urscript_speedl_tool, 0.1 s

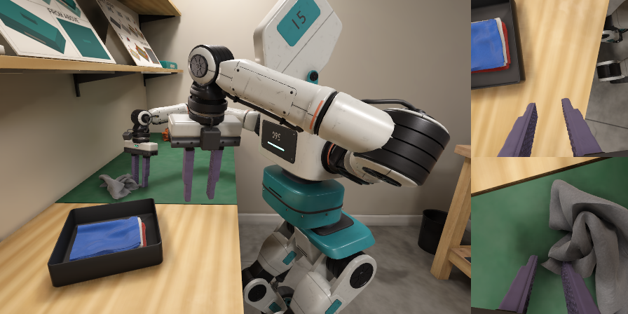R -370 424 955, -6 99 -14, -92 0 39, 36. L -71 240 497, -12 98 16, 93 5 37, 38. Base. Camera 443, 1 31 95, 100 -2 0

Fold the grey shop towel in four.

speedl(in_tool([-0.003, 0.011, 0.009, 0.00, 0.00, 0.00]), a=5) # right
rq_move(192) # right
speedl(in_tool([0.000, 0.000, 0.000, 0.00, 0.00, 0.00]), a=5) # left
rq_move(179) # left
set_base([0.000, 0.000, 0.00])
